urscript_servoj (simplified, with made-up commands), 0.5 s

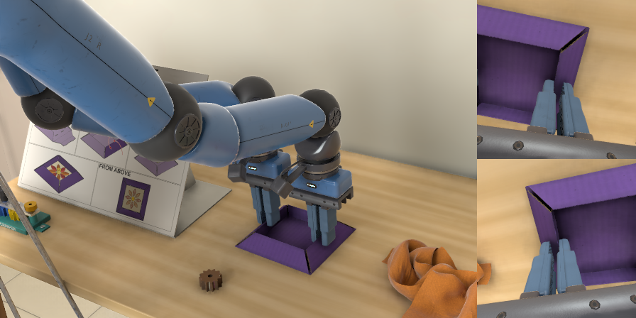R joints -28 32 46 -2 -77 -6, 543 23 27, 3 -3 -100, -56 83 -4, 10. L joints -12 8 82 3 -86 47, 480 116 28, 5 -6 -100, -56 82 -7, 10. Torso joints 742. Base. Camera 131 -884 710, 25 85 -47, 94 -32 -7
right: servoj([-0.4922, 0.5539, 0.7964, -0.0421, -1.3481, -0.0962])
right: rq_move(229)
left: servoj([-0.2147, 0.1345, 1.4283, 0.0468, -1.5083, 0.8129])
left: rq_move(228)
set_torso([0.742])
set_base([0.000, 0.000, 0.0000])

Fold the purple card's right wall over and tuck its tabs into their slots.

right: servoj([-0.5016, 0.5330, 0.8359, -0.0606, -1.3623, -0.0834])
right: rq_move(236)
left: servoj([-0.2165, 0.1303, 1.4405, 0.0480, -1.5195, 0.8153])
left: rq_move(235)
set_torso([0.741])
set_base([0.000, 0.000, 0.0005])
